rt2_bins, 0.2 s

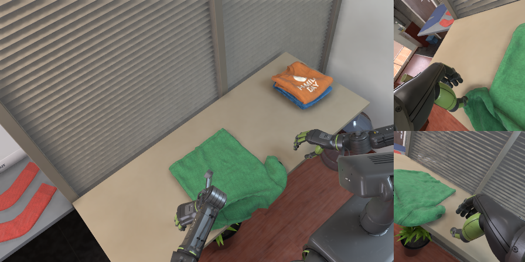R 393 -228 84, 34 32 -88, 89 18 41, 36, tips 15 21 125, 21 72 125, 4 73 125, -12 73 122, -27 75 109. L 475 261 60, 1 -6 -100, -64 -77 4, 35, tips 15 -22 124, 21 -72 125, 4 -72 125, -13 -72 122, -28 -74 109. Base. Camera -46 475 1290, 53 -31 -79, -62 -77 -12

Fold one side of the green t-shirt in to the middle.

0 128 128 128 128 128 128 159 128 128 128 128 128 128 128 128 128 128 128 128 128 128 128 134 130 139 123 127 109 158 128 128 128 128 127 128 128 128 128 128 128 128 128 128 128 128 128 128
